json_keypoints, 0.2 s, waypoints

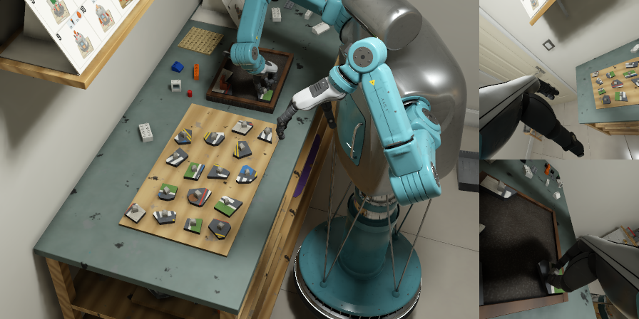R 315 -315 56, 2 2 -100, -89 -46 -2, 4, tips 16 33 124, 16 60 125, 7 44 72. L 388 310 475, 0 0 -100, -100 0 0, 96, tips 15 12 123, 21 -106 124, 4 -106 125. Base. Camera 781 1353 1509, -16 -68 -72, -98 21 2
{"right": {"points": [313.0, -317.5, 176.4, 325.9, -309.9, 56.7, 304.4, -320.9, 56.1], "thumb": [15.8, 33.0, 124.3], "index": [15.5, 60.3, 125.1], "middle": [6.5, 44.1, 72.0]}, "left": {"points": [387.9, 310.4, 595.1, 329.5, 310.5, 475.3, 445.5, 310.4, 474.9], "thumb": [15.2, 12.0, 123.1], "index": [21.2, -105.7, 124.2], "middle": [4.1, -106.2, 125.3]}, "base": [0.0, 0.0, 0.000]}

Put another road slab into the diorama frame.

{"right": {"points": [312.0, -315.4, 172.3, 324.2, -308.3, 52.7, 304.4, -318.4, 52.1], "thumb": [15.3, 33.9, 123.7], "index": [15.5, 59.2, 124.7], "middle": [6.5, 43.9, 71.8]}, "left": {"points": [388.0, 310.4, 595.1, 329.6, 310.5, 475.3, 445.6, 310.4, 474.9]}}
